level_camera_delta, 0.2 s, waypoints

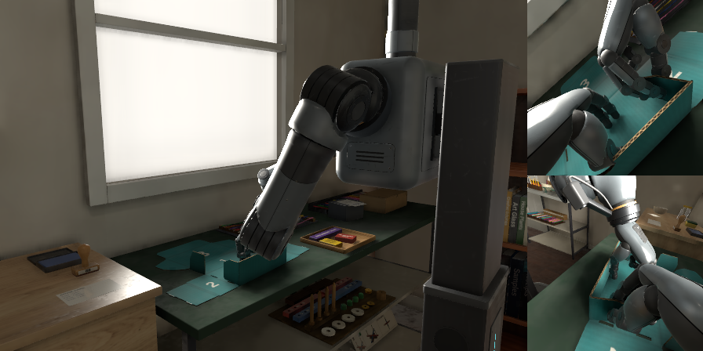R 35 451 1284, 30 91 -27, -68 0 -74, 0, tips 15 40 123, 24 51 124, 6 56 126, -14 43 57. L -31 475 1213, 8 100 -5, 66 -9 -75, 44, tips 17 -19 123, 27 -83 124, 6 -76 124, -13 -40 67. Base. Camera 1296, 0 16 99, 100 0 0

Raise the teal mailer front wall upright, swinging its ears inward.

R504510500500500499500t505518493i499492497m500487493r500500500 L501495493494500497503t500506501i499508501m500497501r500500500 B500500500
